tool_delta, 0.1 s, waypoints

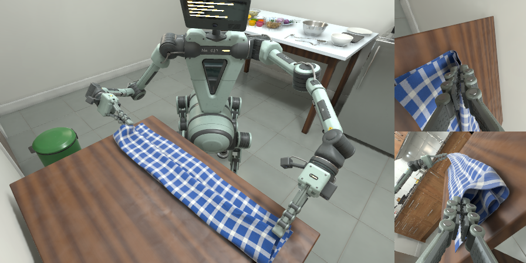R -256 533 693, 72 17 -67, -41 88 -22, 1. L 202 506 267, -59 57 -57, -42 -82 -39, 2. Camera 1339, 1 63 77, 100 -2 0

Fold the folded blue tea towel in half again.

R495493492496497504499 L503486488509500500498
